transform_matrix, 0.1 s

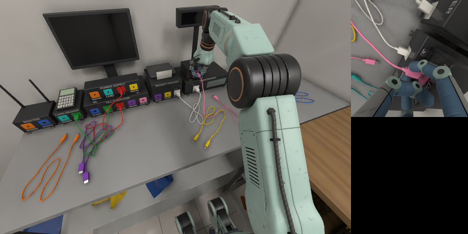R 645 -157 126, 22 -1 -98, 98 -5 22, 22, tips 0 28 102, 13 0 144, -14 1 145. Base. Head -21 47. Camera 90 182 490, 64 -24 -73, -35 -94 0
matrix: 0.047 0.975 0.216 0.645 0.999 -0.046 -0.007 -0.157 0.003 0.216 -0.976 0.126; gripper: 0.022; thumb: 0.000 0.028 0.102; index: 0.013 0.000 0.144; middle: -0.014 0.001 0.145
base: 0.000 0.000 0.000
head: -0.360 0.820

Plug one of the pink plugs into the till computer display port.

matrix: 0.047 0.970 0.238 0.650 0.999 -0.047 -0.006 -0.157 0.005 0.238 -0.971 0.126; gripper: 0.007; index: -0.010 -0.003 0.131; middle: 0.009 -0.002 0.133
